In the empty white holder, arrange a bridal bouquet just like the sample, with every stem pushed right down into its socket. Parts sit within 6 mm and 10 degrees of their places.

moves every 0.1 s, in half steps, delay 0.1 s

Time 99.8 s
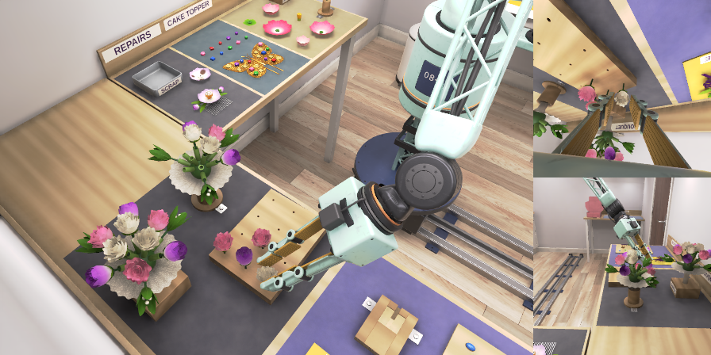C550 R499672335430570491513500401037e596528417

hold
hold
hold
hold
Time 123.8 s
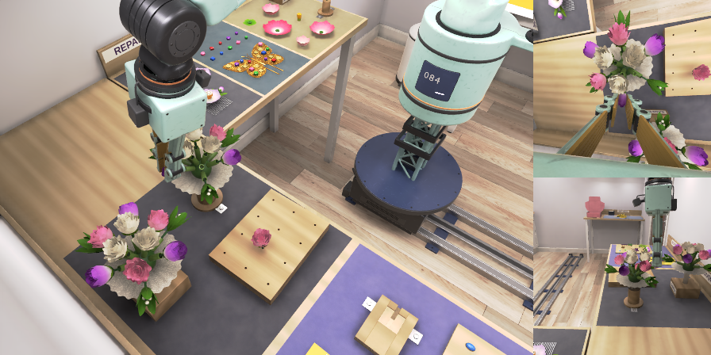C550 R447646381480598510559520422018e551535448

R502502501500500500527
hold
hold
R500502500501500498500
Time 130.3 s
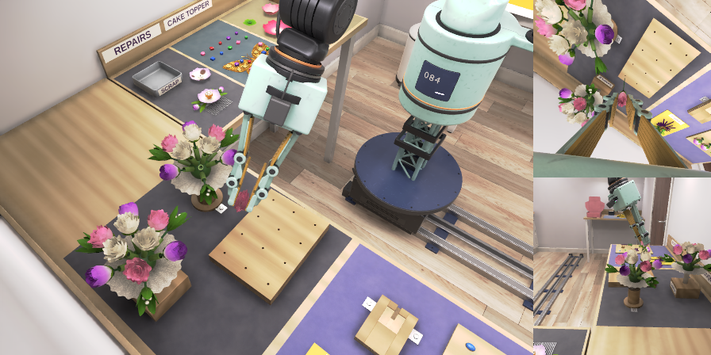C550 R485638358468590470594527480021e580498456

R461470517524474490500
R461474521521472488500
R460478525518470486500
R459482530514470483500
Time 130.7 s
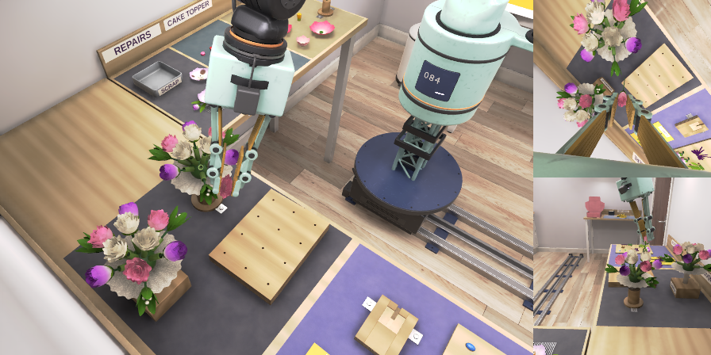C550 R477632362481596480598520504021e572505455

R458490534513470482500
R457502543509470480500
R456512548507474480500
R462524547504482483500
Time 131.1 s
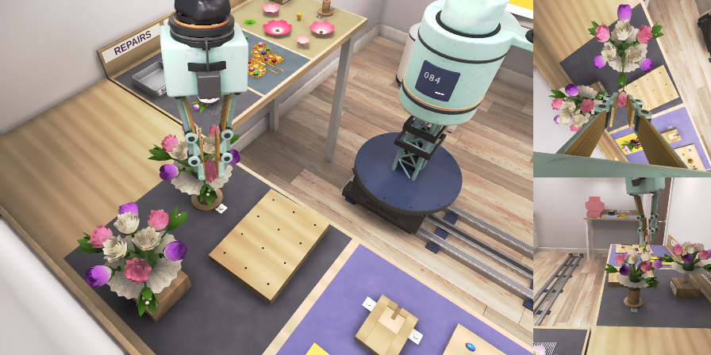C550 R468631372500599485596505528021e559517456

R473534537505492489500
R485530524503498495500
R492520514
hold
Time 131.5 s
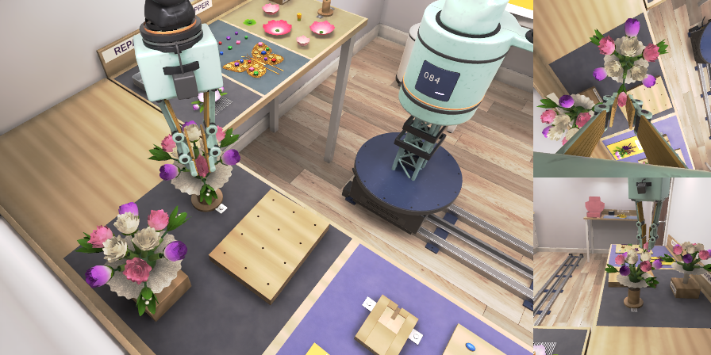C550 R465636376504599487595500530021e552523457

hold
hold
R499504502
R498508506498500499500
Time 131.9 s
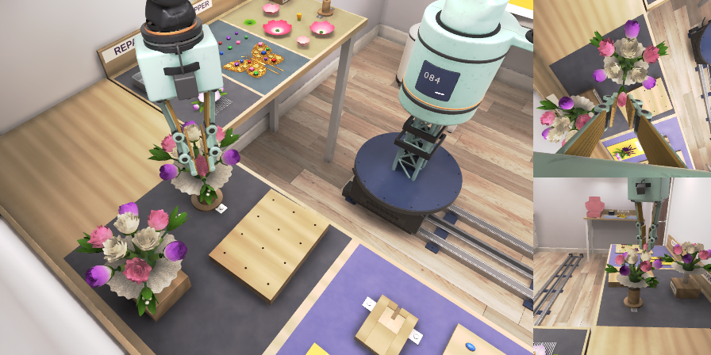C550 R465636377503599487596500530021e552523458

R496516512
R494520518
R493524520
R494524518
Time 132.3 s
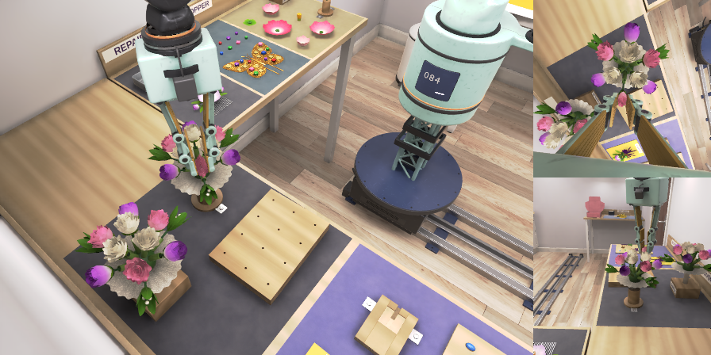C550 R464640380504599486596500530021e551523459

R495520514
R497514510
hold
hold
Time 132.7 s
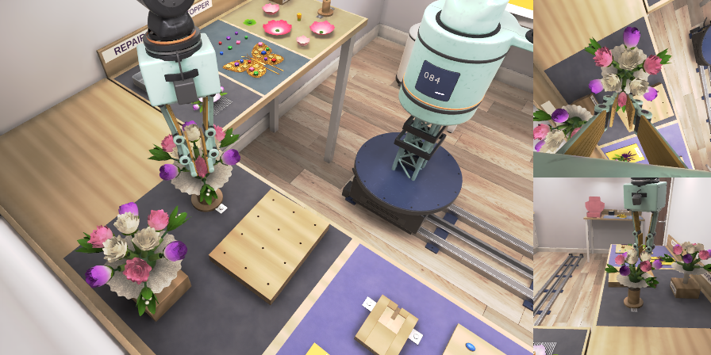C550 R463643382504599486595500530021e550523460

R499502502
hold
R499502502500500500532
hold
hold
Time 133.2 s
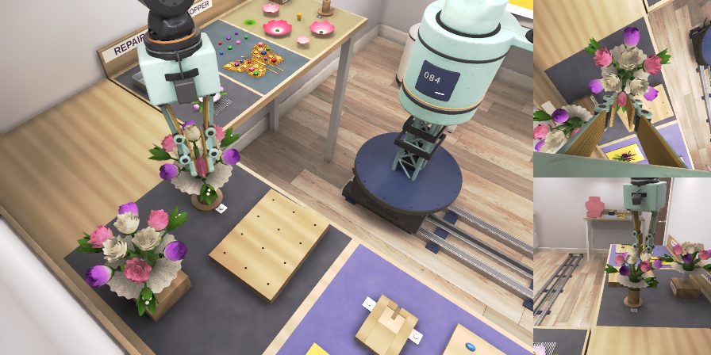C550 R463643382504599486596500530021e550523460

hold
hold
hold
hold
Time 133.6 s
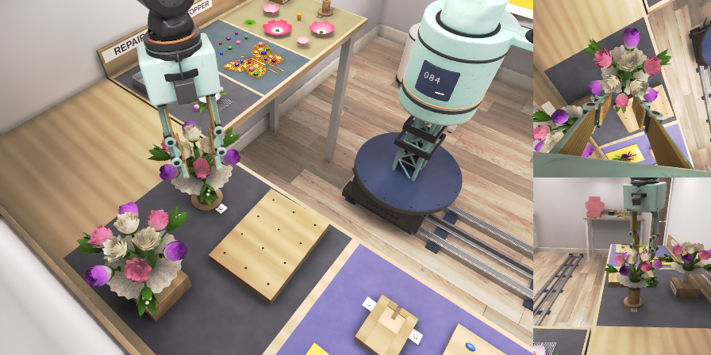C550 R463643382504599486596500530053e550523460

hold
R499484502
R499466504
R499434509499500502500
R497410510
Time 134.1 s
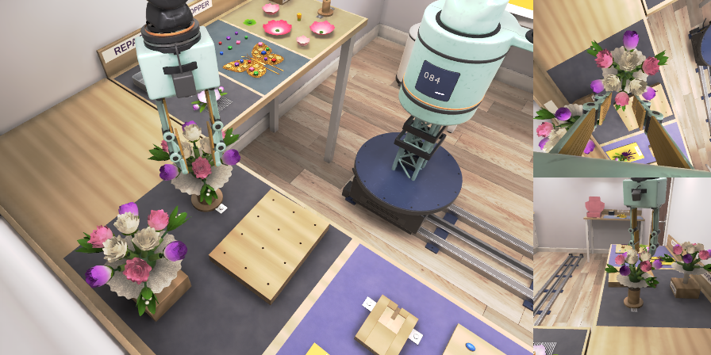C550 R463634383503599486596501530053e552520462

R496392512500500500500
R496388509502500497500
R498392506
R499400504
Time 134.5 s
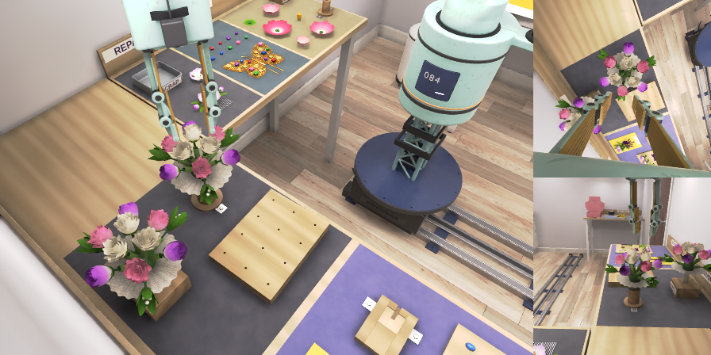C550 R462614385504599486596501529053e554514465

R499424504
R499450502500500500500
R500480500
hold
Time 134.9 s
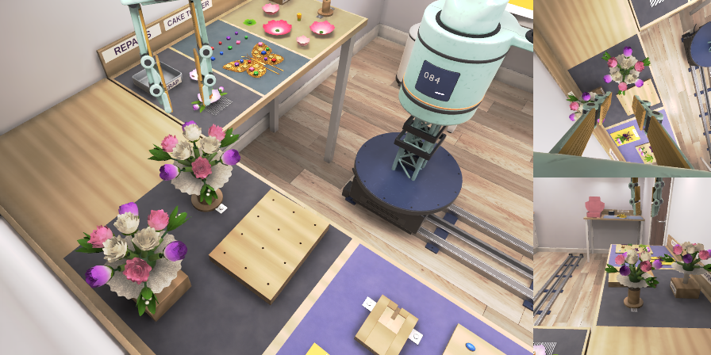C550 R462602386503599486596501529053e555512466

hold
hold
hold
hold
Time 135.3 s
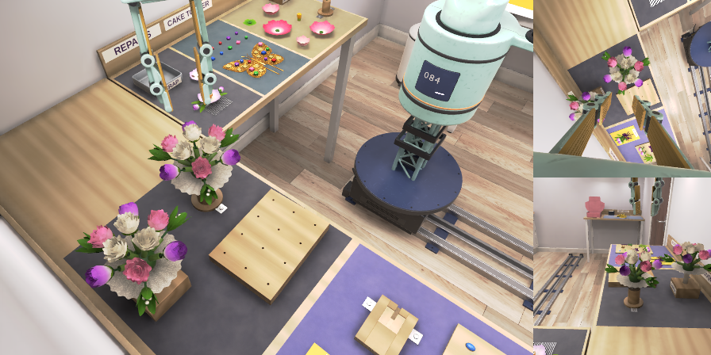C550 R462602386504599486596501529053e555512466

hold
hold
hold
hold
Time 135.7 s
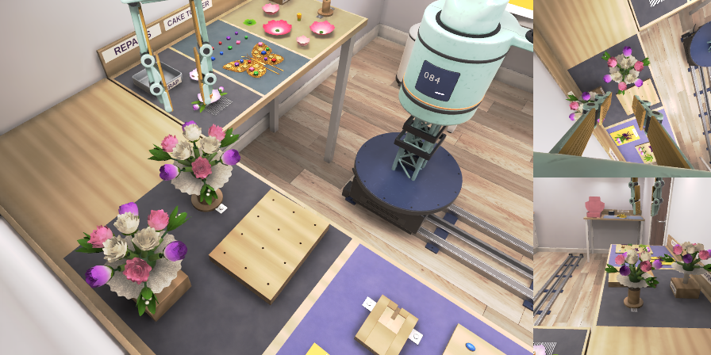C550 R462602386504599486596500529053e555512466

hold
hold
hold
hold
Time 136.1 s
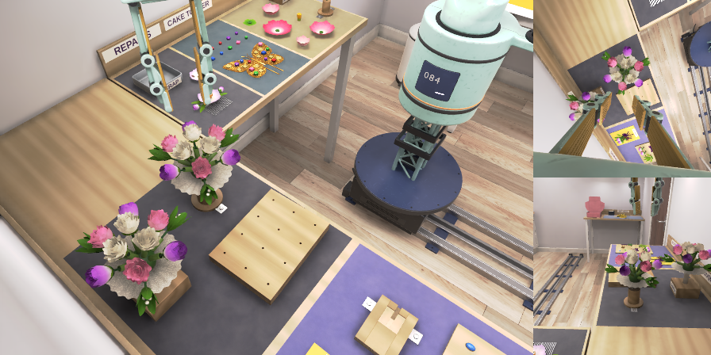C550 R462602386504599486596500529053e555512466

done
